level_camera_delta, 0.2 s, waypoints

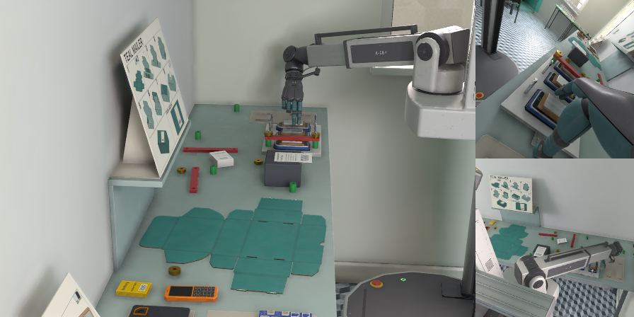R 217 892 2677, 0 100 0, -9 0 -100, 93, tips 15 -11 122, 24 104 119, 6 105 123, -9 31 78, -19 32 71. Base. Camera 941, 0 37 93, 100 0 0

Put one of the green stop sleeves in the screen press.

R499486497t500500500i501501500m500500500r500500500l500500500 B500500500
